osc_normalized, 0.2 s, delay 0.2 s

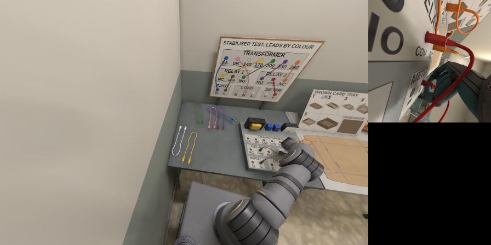R 434 -462 57, -65 -49 -58, 60 -80 0, 2, tips 14 29 90, 15 48 92, 5 38 52. Base. Camera 13 178 765, 62 17 -77, 26 -97 0

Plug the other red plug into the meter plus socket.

[0.009, 0.004, 0.009, 0.000, 0.000, 0.000, 0.86, 0.002, -0.009, 0.001, -0.001, 0.011, 0.002, 0.000, 0.000, 0.000, 0.000, 0.000, 0.000]
